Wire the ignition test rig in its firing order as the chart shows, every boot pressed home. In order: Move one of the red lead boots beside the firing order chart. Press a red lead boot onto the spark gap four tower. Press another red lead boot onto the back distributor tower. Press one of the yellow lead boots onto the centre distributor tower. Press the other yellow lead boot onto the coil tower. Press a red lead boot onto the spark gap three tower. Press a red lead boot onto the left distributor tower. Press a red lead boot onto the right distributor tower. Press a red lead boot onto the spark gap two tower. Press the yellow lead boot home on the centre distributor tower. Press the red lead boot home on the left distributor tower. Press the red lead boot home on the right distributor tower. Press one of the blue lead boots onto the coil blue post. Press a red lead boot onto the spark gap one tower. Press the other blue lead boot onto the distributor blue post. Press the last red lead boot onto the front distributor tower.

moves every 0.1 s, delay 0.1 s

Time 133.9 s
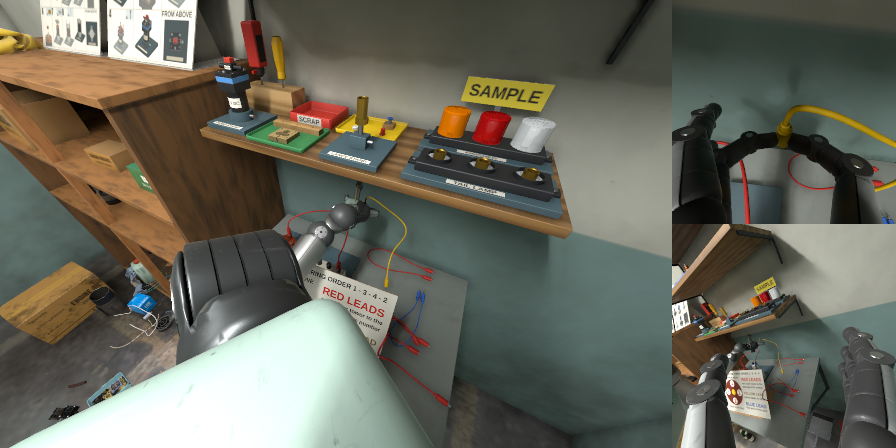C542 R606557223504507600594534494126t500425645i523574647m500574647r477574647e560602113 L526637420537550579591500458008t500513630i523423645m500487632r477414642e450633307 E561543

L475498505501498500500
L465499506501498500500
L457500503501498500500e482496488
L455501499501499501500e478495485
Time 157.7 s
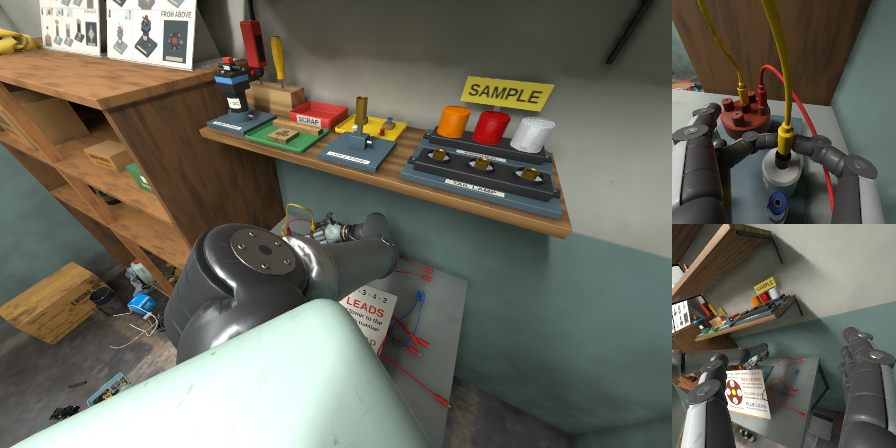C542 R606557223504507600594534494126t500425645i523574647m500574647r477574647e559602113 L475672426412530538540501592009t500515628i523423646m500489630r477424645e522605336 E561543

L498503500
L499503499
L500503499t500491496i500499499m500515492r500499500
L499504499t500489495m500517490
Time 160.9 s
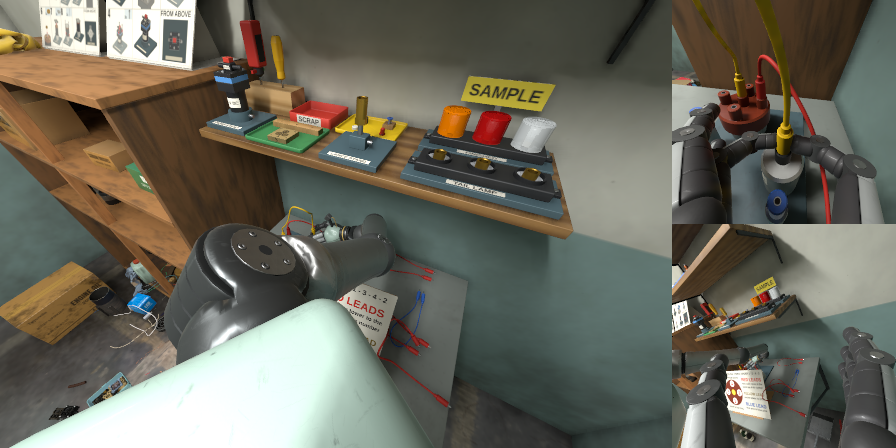C542 R606557223504507600594534494126t500425645i523574647m500574647r477574647e559602113 L475675425413533537540501592008t500514628i523422645m500488630r477422645e521605337 E561543

hold
Lt500489494i500494497m500519487r500493497
L499498499t500498499i500486492m500505496r500484491
Lt500505501i500481489m500495500
Lt500506501i500485490m500493500r500487491
Lt500506501i500489492r500488491
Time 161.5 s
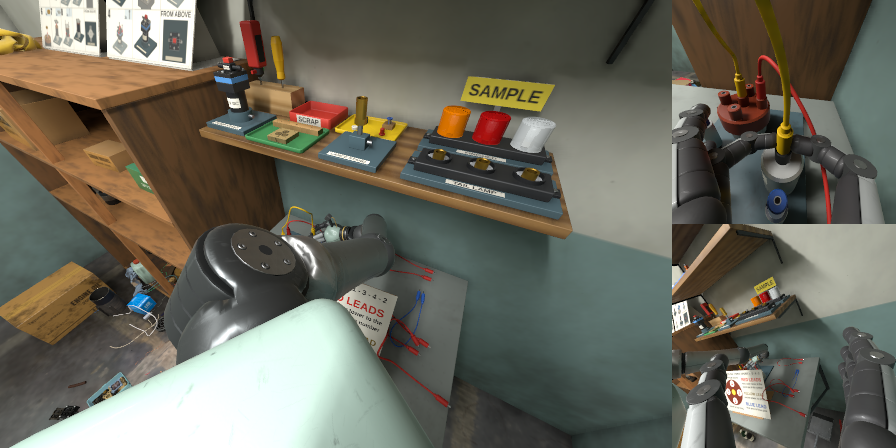C542 R606557223504507600594534494126t500425645i523574647m500574647r477574647e559602113 L475675426413532537540501592013t500516628i523407637m500486630r477409638e520604337 E561543

Li500492494
Lt500501500m500499500r500494495
Lr500497497
hold
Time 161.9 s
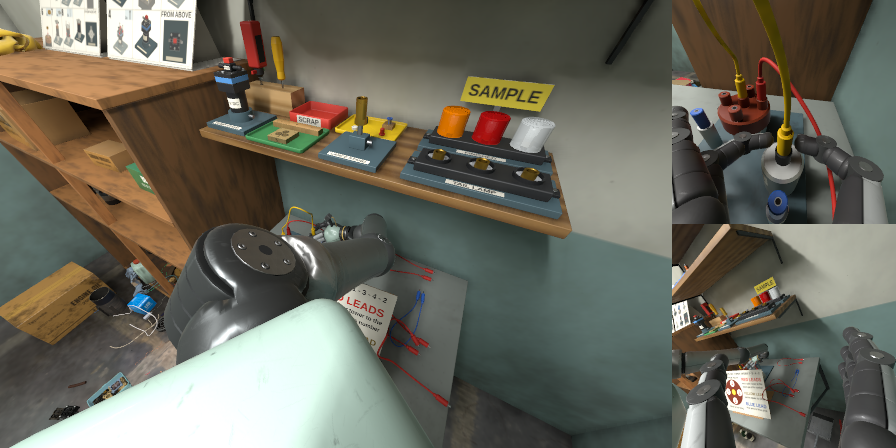C542 R606557223504507600594534494126t500425645i523574647m500574647r477574647e559602113 L475675426413532537540501592021t500520629i523397629m500481631r477399630e521604337 E561543

L499500499
L499499499
L499498499
L502496498
L505493497
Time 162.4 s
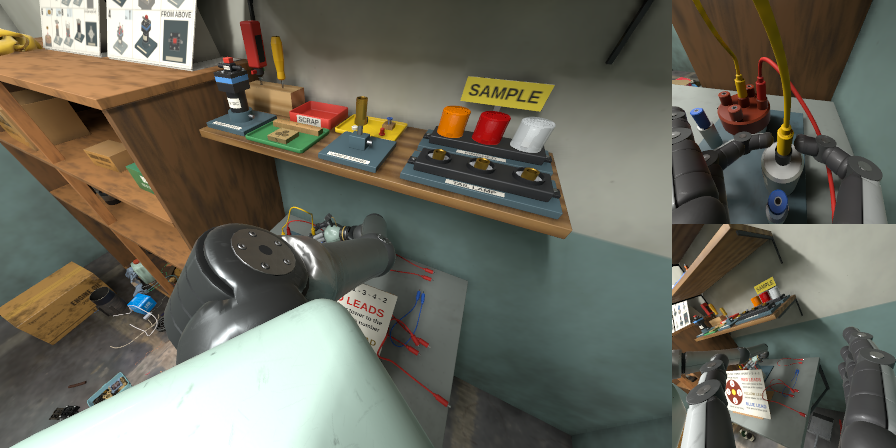C542 R606557223504507600594534494126t500425645i523574647m500574647r477574647e559602113 L475674426413532537540501592021t500520628i523397629m500481631r477398629e521604337 E561543

L509487496500500501500
L512481495498501502500
L515472498495504504500
L516463503492507507500
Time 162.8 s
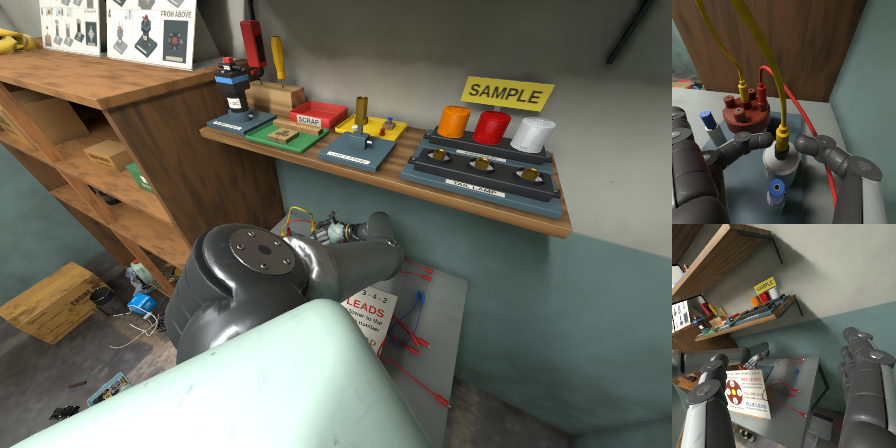C542 R606557223504507600594534494126t500425645i523574647m500574647r477574647e559602113 L480668424413532538541504591021t500520628i523397629m500481631r477398629e528604332 E561543

L514455508489510510500e511504484
L512450512486512512500
L511449512484513511500
L509448511484514510500
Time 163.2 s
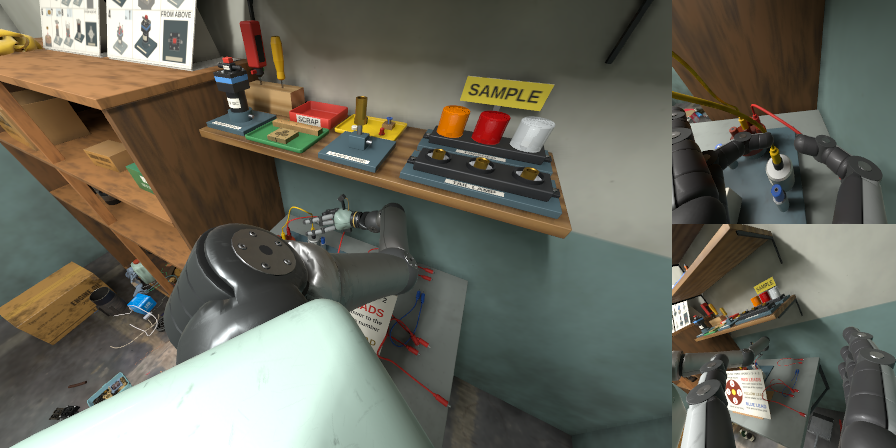C542 R606557223504507600594534494126t500425645i523574647m500574647r477574647e559602113 L486648429416527546553527581021t500520629i523397629m500481631r477398629e532606324 E561543

L506449509484515509500
L504452507485516508500
L500456506486518509500
L498462505487521510500
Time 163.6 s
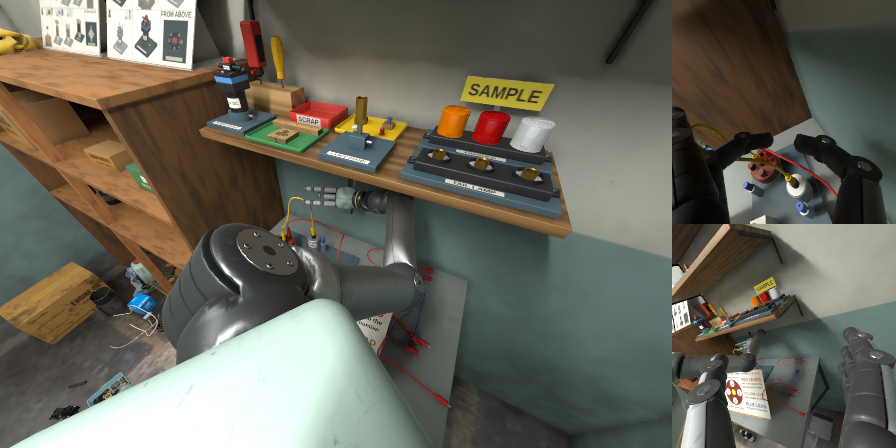C542 R605557223504507600594534494126t500425645i523574647m500574647r477574647e559602113 L489627433424529559564551558021t500520629i523397629m500481631r477398629e532611316 E561543

L495469504489522511500
L494476502491523513500
L493483500492523514500
L492488498493523516500
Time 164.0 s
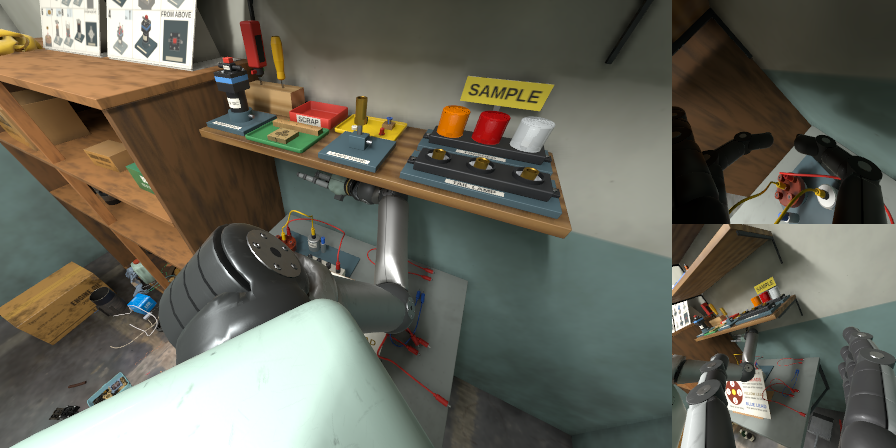C542 R606557223504507600594534494126t500425645i523574647m500574647r477574647e559602113 L488615435442528577567569526021t500520629i523397629m500481631r477398629e524621309 E561543

L492491496494522517500
L491495494495521518500
L491497492495521519500
L492499490496520520500
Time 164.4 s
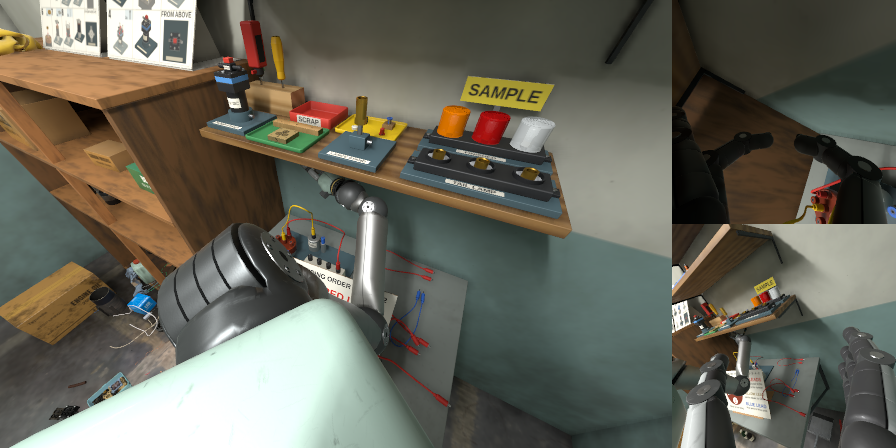C542 R606557223504507600594534494126t500425645i523574647m500574647r477574647e559602114 L486611433463523590550586498021t500520629i523397629m500481631r477398629e509632301 E561543

L493500488497519521500
L494501487497518521500
L495502486498518521500
L497502485500518520500
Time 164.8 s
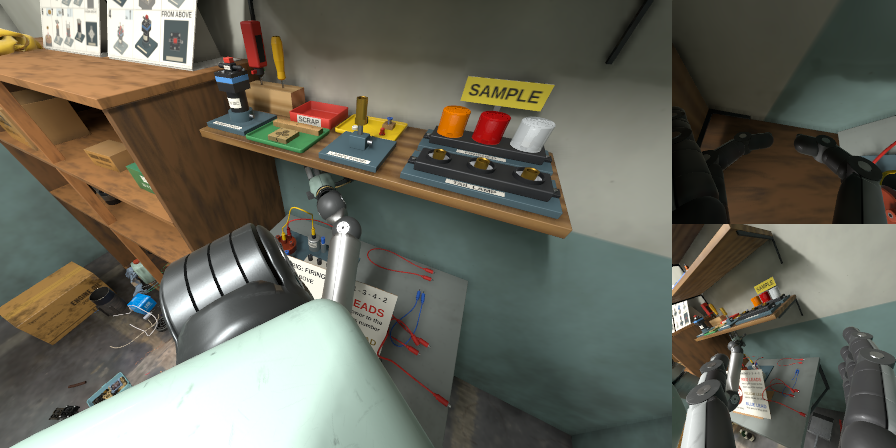C542 R606557223504507600594534494126t500425645i523574647m500574647r477574647e560602114 L484611428482520596518597483021t500520629i523397629m500481631r477398629e488639292 E561543

L501503485503519518500
L505503484505520517500
L511503483506522513500
L516503482506525509500
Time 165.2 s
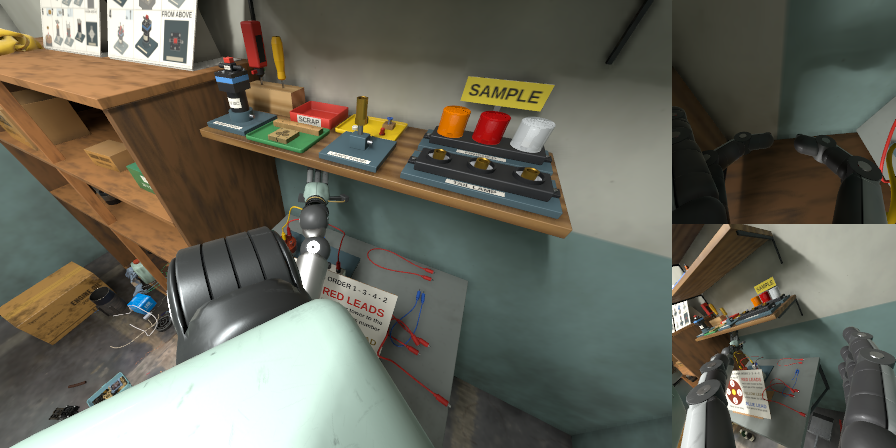C542 R606557224504507600594534494126t500425645i523574647m500574647r477574647e560602114 L487612421505514599486598487021t500520629i523397629m500481631r477398629e464639282 E561543

L521504482506527505500
L524505482505527501500
L526504480503528499500
L526503480501529498500
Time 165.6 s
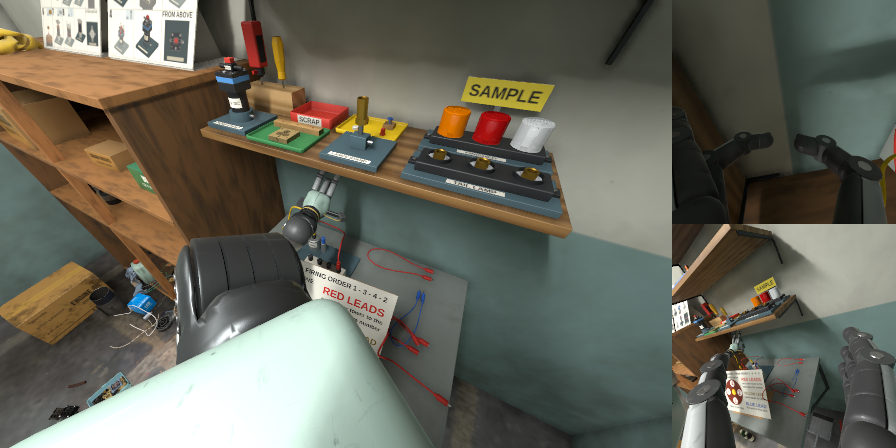C542 R606557224504507600594534494126t500425645i523574647m500574647r477574647e560602114 L498614413541508591477597502021t500520629i523397629m500481631r477398629e442633279 E561543

L526501479498530497500
L527500480497529497500
L528500480496529497500
L529500481495529496500
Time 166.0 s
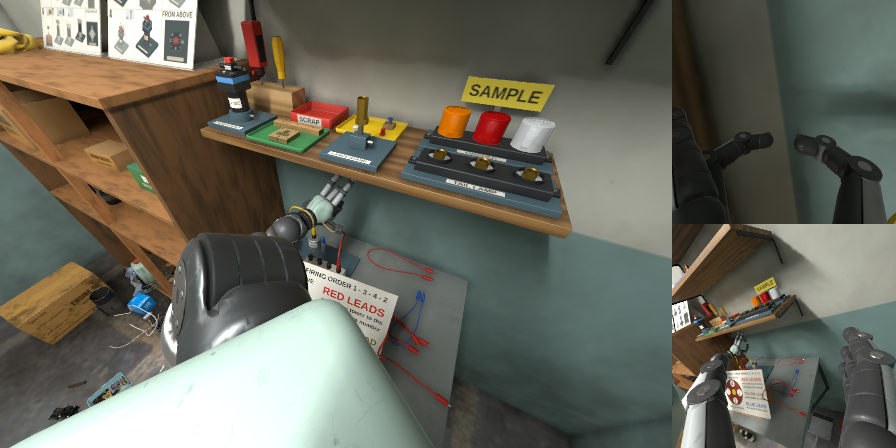C542 R606557224504507600594534494126t500425645i523574647m500574647r477574647e560602114 L510615403575508566481598509021t500520629i523397629m500481631r477398629e428625289 E561543

L531499481495529496500
L530500482495526497500
L518499489497516498500
L506499496
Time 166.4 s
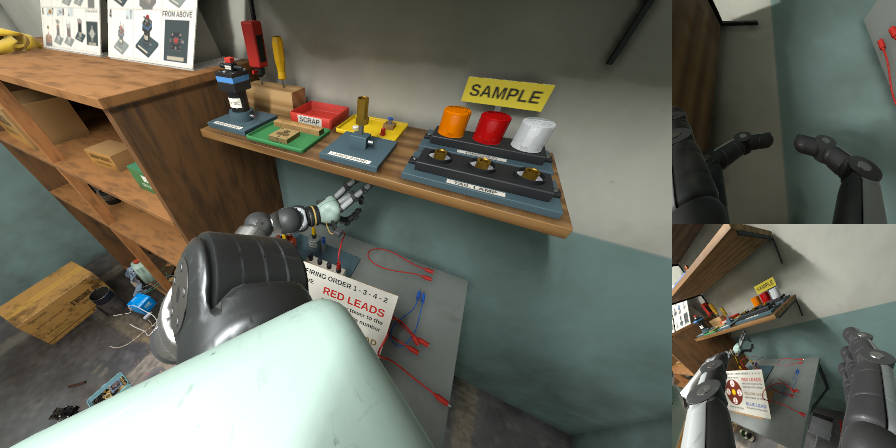C542 R606557224504507600594534494126t500425645i523574647m500574647r477574647e560602113 L523616394594508532489599508021t500520629i523397629m500481631r477398629e424619303 E561543

L500498499500502499500
L499498499
hold
L501500498499501500500
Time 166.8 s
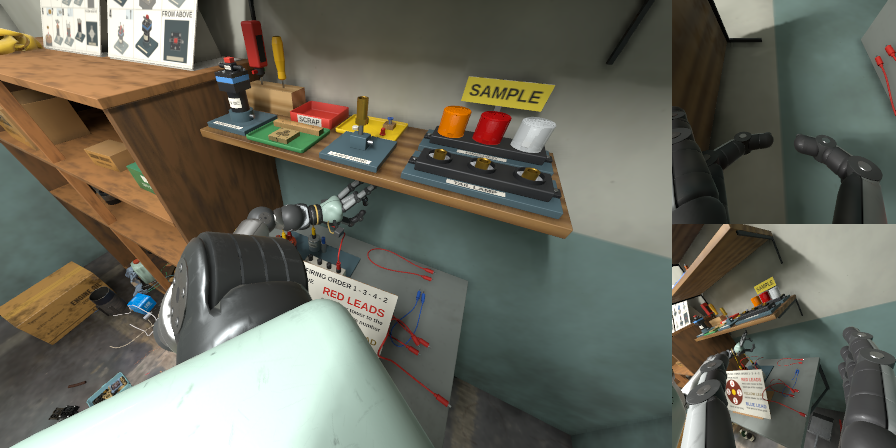C542 R606557224504507600594534494126t500425645i523574647m500574647r477574647e560602114 L524615394595507529490599508021t500520629i523397629m500481631r477398629e424619305 E561543

L514502491497511498500
L529504482496522496500
L535507478495527495500
L537510476494527494500
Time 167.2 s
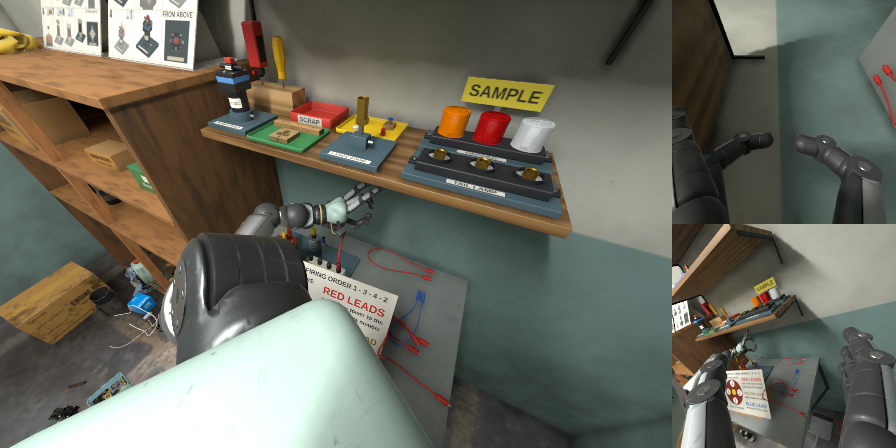C542 R606557224504507600594534494126t500425645i523574647m500574647r477574647e560602114 L533617389600505508495600505021t500520629i523397629m500481631r477398629e427616318 E561543

L536512474495526493500
L536513471496526492500
L536516468498525492500
L535518466500523493500
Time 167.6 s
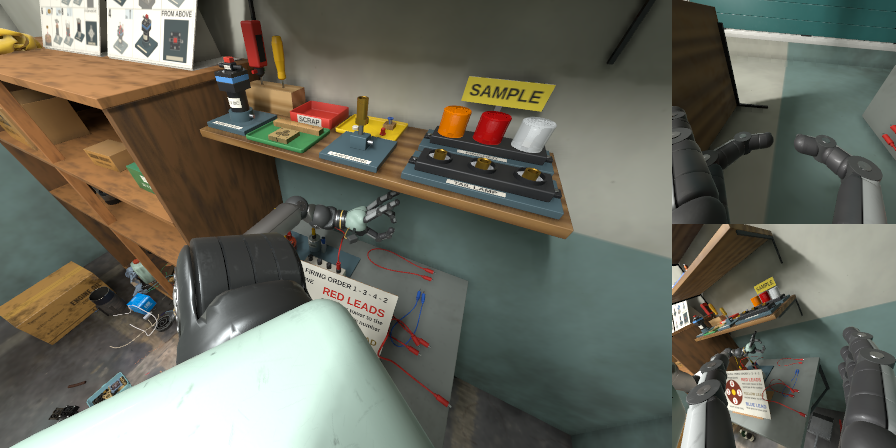C542 R606557224504507600594534494126t500425645i523574647m500574647r477574647e560602113 L549622376595493470507600498021t500520629i523397629m500481631r477398629e439611337 E561543

L532520464502521493500
L528522462504519494500
L525523460506517495500
L523524459508516496500
